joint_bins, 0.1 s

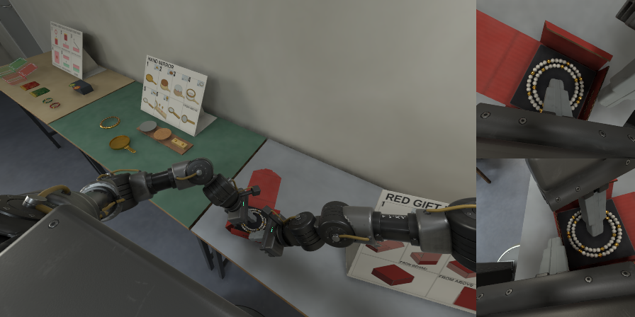R joints 72 6 -122 96 -18 -11 -109, 377 111 48, -8 64 -76, 99 12 0, 0. L joints 28 37 -49 106 -62 -32 -125, 442 143 29, 21 -47 -85, -92 -39 -1, 0. Torso joints 832. Base. Camera 120 36 726, 59 30 -75, 46 -89 0

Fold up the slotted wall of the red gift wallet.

128 128 128 126 128 130 127 0 128 128 128 128 128 128 128 0 128 128 128 128
